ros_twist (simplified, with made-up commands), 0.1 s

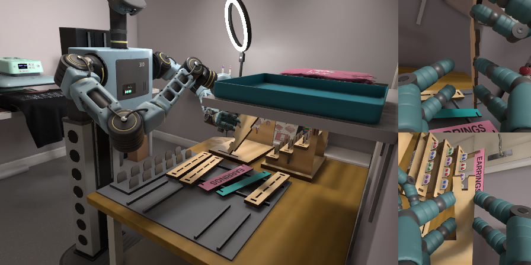R 522 99 288, 70 59 -40, 48 2 88, 16, tips 19 -16 129, 19 16 131, -19 16 130, -19 -16 130. L 505 90 188, 69 -70 17, -71 -60 36, 22, tips 19 19 131, 19 -19 131, -19 -19 131, -19 19 131. Base. Camera 772 -860 470, -38 87 -31, 91 41 5

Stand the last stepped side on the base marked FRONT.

right_twist: {linear: {x: -0.001, y: 0.010, z: 0.011}, angular: {x: 0.07, y: 0.01, z: -0.03}}
right_gripper: {position: 0.001}
right_thumb: {thumb_x: 0.000, thumb_y: 0.000, thumb_z: 0.000}
right_index: {index_x: 0.000, index_y: 0.000, index_z: 0.000}
right_middle: {middle_x: 0.000, middle_y: 0.000, middle_z: 0.000}
right_ring: {ring_x: 0.000, ring_y: 0.000, ring_z: 0.000}
left_twist: {linear: {x: 0.063, y: -0.087, z: 0.024}, angular: {x: -0.03, y: -0.07, z: -0.04}}
left_gripper: {position: 0.022}
left_thumb: {thumb_x: 0.000, thumb_y: 0.000, thumb_z: 0.000}
left_index: {index_x: 0.000, index_y: 0.000, index_z: 0.000}
left_middle: {middle_x: 0.000, middle_y: 0.000, middle_z: 0.000}
left_ring: {ring_x: 0.000, ring_y: 0.000, ring_z: 0.000}
cmd_vel: {linear: {x: 0.000, y: 0.000}, angular: {z: 0.00}}
